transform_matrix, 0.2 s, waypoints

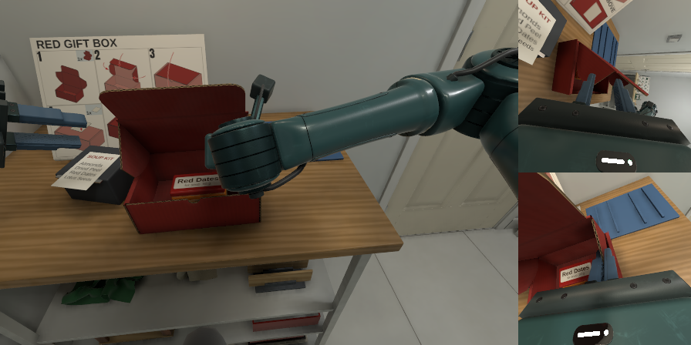R 484 -66 145, 83 -12 -55, -17 -98 -4, 2. L 489 197 211, 48 -75 -45, -10 -56 82, 34. Base. Camera 113 -16 407, 75 -15 -64, -19 -98 0
right matrix: 0.537 -0.172 0.826 0.484 -0.131 -0.984 -0.120 -0.066 0.833 -0.043 -0.551 0.145; gripper: 0.002
left matrix: 0.873 -0.097 0.477 0.489 0.349 -0.560 -0.752 0.197 0.340 0.823 -0.455 0.211; gripper: 0.034
base: 0.000 0.000 0.000

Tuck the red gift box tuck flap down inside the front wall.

right matrix: 0.529 -0.180 0.829 0.485 -0.127 -0.983 -0.132 -0.067 0.839 -0.035 -0.543 0.145; gripper: 0.000
left matrix: 0.928 0.092 0.361 0.488 0.362 -0.452 -0.815 0.191 0.088 0.887 -0.453 0.217
